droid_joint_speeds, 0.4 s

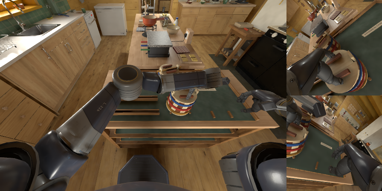R joints 96 45 -38 121 57 -98 -3, 351 -469 236, 20 -5 -98, 95 -23 21, 32, tips 15 24 125, 24 70 125, 7 71 125, -10 40 66, -22 39 59. L joints -36 92 -96 42 59 -82 82, 493 -259 171, 1 2 -100, -100 -2 -1, 83, tips 16 2 125, 24 -97 127, 6 -96 125, -10 -43 55, -22 -42 50. Torso joints 602. Base. Head 0 52. Camera 109 -3 617, 62 0 -78, 0 -100 0

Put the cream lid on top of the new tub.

[-0.34, 0.15, -0.11, 0.23, -0.14, -0.13, 0.52, 0.77, 0.000, 0.008, -0.001, 0.000, -0.006, 0.000, 0.000, -0.006, 0.000, 0.000, 0.000, 0.000, 0.000, 0.000, 0.000, 0.16, 0.15, 0.09, 0.25, 0.03, -0.16, -0.03, 0.01, 0.000, 0.016, 0.000, 0.000, -0.010, -0.002, 0.000, -0.014, 0.000, 0.001, 0.003, 0.013, 0.000, 0.003, 0.010, 0.000, 0.000, 0.000, 0.000, 0.00, 0.00]
